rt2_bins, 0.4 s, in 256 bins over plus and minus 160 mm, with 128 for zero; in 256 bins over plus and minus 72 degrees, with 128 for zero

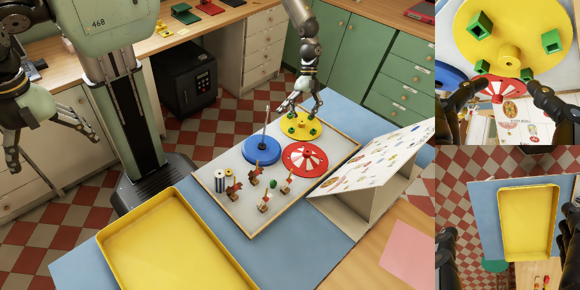R 425 -296 397, 0 0 -100, 0 100 0, 126, tips 0 -75 145, 23 74 147, 0 74 147, -23 74 147. L 498 496 77, 41 -37 -84, 61 79 -5, 48, tips 0 34 145, 23 -100 132, 0 -32 147, -23 -102 129. Base. Camera 913 -256 811, -52 40 -76, 62 78 -2

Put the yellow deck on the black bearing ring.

0 128 128 128 128 128 128 0 128 128 128 128 128 128 128 128 128 128 128 128 127 127 106 128 128 127 157 128 128 128 128 128 128 128 128 128 128 128 128 128 128 128
